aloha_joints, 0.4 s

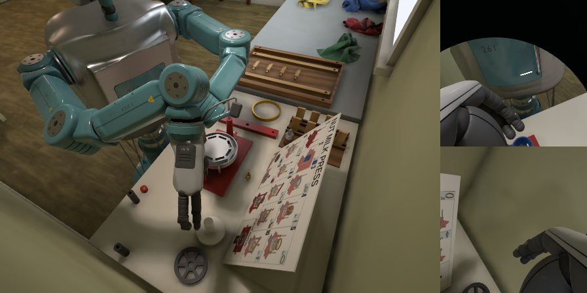R joints 100 8 -60 62 32 -116 82, 657 -149 1054, 1 0 -100, 64 -77 0, 96, tips 15 -12 123, 21 105 125, 4 106 125. L joints 100 1 -87 65 126 -116 -75, 409 37 966, -15 43 -89, 93 37 3, 19, tips 15 -29 125, 21 -64 126, 4 -64 125. Torso joints 231. Base. Camera 862 -243 1482, -49 39 -78, 68 73 -6
[1.749, 0.021, -1.515, 1.141, 2.196, -2.019, -1.303, 0.20, 0.015, -0.029, 0.125, 0.021, -0.064, 0.126, 0.004, -0.064, 0.125, 1.745, 0.136, -1.044, 1.081, 0.564, -2.020, 1.429, 1.00, 0.015, -0.012, 0.123, 0.021, 0.105, 0.125, 0.004, 0.106, 0.125, 0.231, 0.000, 0.000, 0.000]

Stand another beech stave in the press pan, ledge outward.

[1.742, 0.013, -1.550, 1.112, 2.205, -2.008, -1.340, 0.21, 0.015, -0.029, 0.125, 0.022, -0.064, 0.126, 0.004, -0.064, 0.125, 1.704, 0.110, -0.996, 1.049, 0.497, -2.014, 1.393, 1.00, 0.015, -0.012, 0.123, 0.021, 0.106, 0.124, 0.004, 0.106, 0.125, 0.241, 0.000, 0.000, 0.000]
